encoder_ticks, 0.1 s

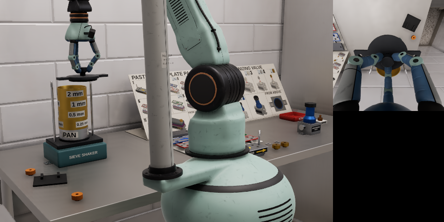R joints -16 17 86 -1 73 -43, 485 139 333, -1 0 -100, 51 86 -1, 22, tips 0 -22 144, 16 8 145, -16 8 145. Torso joints 318. Base. Camera -766 706 460, 79 -58 -20, -59 -81 0
1862,2246,3023,2034,2882,1561,22,0,-22,144,16,8,145,-16,8,145,318,0,0,2048

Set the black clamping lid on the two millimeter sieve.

1872,2301,2939,2035,2909,1540,7,0,5,129,-20,-12,116,20,-11,115,317,0,0,2048
